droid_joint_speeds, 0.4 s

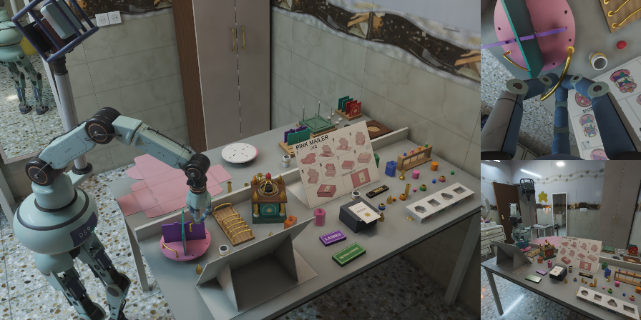R joints -9 44 69 2 67 20, 585 108 194, -10 3 -100, 98 -19 -10, 2, tips 0 -12 147, 6 5 146, -6 5 146. Torso joints 308. Base. Camera 1266 -909 1271, -36 75 -56, 91 41 -4

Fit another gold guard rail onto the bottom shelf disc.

[0.02, 0.01, 0.00, 0.00, 0.00, 0.11, 1.00, 0.000, 0.000, 0.000, 0.000, 0.000, 0.000, 0.000, 0.000, 0.000, 0.000, 0.000, 0.000, 0.000]
